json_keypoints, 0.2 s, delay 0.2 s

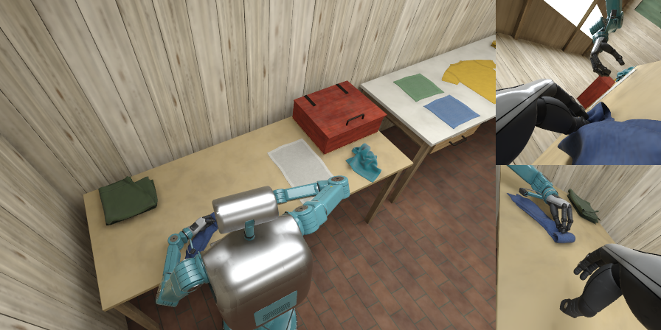R 353 -153 877, 0 12 -99, 75 66 9, 50, tips 15 14 124, 21 79 126, 4 80 126. L 435 63 829, 23 -73 -65, -20 62 -76, 0, tips 16 -39 126, 21 -53 126, 4 -48 125. Base. Camera -370 174 2299, 57 -24 -78, -43 -90 -4
{"right": {"points": [352.2, -167.6, 996.5, 326.4, -176.0, 874.4, 378.9, -129.5, 880.4], "thumb": [15.0, 14.2, 124.3], "index": [21.2, 79.4, 125.7], "middle": [3.6, 79.6, 125.6]}, "left": {"points": [406.8, 150.4, 906.8, 432.8, 69.4, 821.5, 436.7, 57.1, 836.7], "thumb": [16.0, -39.3, 125.8], "index": [21.2, -52.9, 126.1], "middle": [4.2, -48.2, 124.8]}, "base": [0.0, 0.0, 0.000]}

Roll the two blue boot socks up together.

{"right": {"points": [352.5, -167.4, 996.8, 326.8, -175.6, 874.7, 379.0, -129.4, 880.7], "thumb": [14.9, 14.3, 124.3], "middle": [3.7, 79.5, 125.7]}, "left": {"points": [409.1, 146.5, 911.8, 433.2, 71.2, 819.5, 440.7, 47.5, 848.7], "thumb": [15.0, -28.6, 124.0], "index": [21.3, -65.5, 125.0], "middle": [4.1, -65.6, 124.9]}}
